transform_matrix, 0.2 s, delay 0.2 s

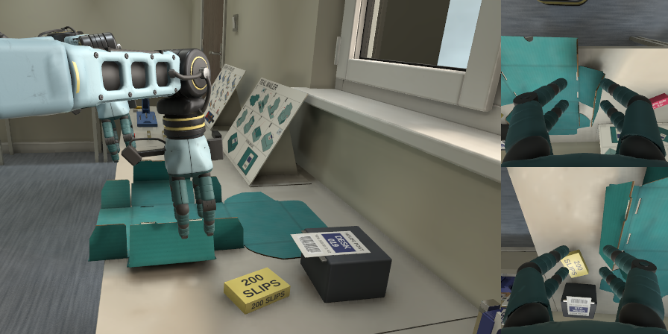R 527 -207 127, 9 -5 -99, -1 100 -5, 47, tips 19 -29 131, 19 34 132, -19 31 131, -19 -33 132. L 413 145 140, 18 3 -98, -1 100 3, 45, tips 19 29 131, 19 -32 131, -19 -33 131, -19 33 131. Base. Camera 455 -757 397, 27 91 -31, 96 -26 6
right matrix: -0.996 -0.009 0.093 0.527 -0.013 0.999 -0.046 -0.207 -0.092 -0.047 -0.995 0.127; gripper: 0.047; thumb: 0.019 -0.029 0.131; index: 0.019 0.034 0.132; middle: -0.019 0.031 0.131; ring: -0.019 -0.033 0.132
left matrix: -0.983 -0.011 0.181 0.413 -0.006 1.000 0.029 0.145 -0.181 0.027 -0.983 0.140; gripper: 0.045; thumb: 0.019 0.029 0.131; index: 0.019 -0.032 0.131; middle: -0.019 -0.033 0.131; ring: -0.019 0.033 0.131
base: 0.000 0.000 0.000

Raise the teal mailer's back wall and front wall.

right matrix: -0.985 0.003 0.174 0.566 0.000 1.000 -0.014 -0.150 -0.174 -0.014 -0.985 0.120; gripper: 0.031; thumb: 0.019 -0.022 0.130; index: 0.019 0.021 0.130; middle: -0.019 0.019 0.129; ring: -0.019 -0.021 0.130
left matrix: -0.972 -0.003 0.235 0.383 -0.004 1.000 -0.001 0.038 -0.235 -0.002 -0.972 0.125; gripper: 0.024; thumb: 0.019 0.019 0.129; index: 0.019 -0.016 0.128; middle: -0.019 -0.017 0.128; ring: -0.019 0.017 0.128
